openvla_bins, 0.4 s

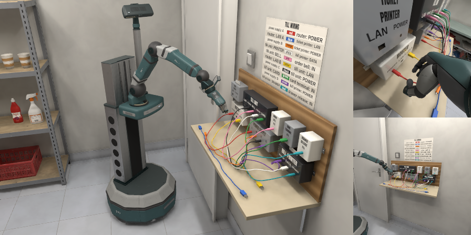R 275 -38 1698, 36 70 62, 35 52 -78, 13, tips 17 27 106, 17 67 108, 6 44 74. Base. Camera 1664, -3 -91 -41

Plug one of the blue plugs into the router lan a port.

109 123 124 94 90 122 36 128 128 128 128 128 128 128 128 128 128 128 128
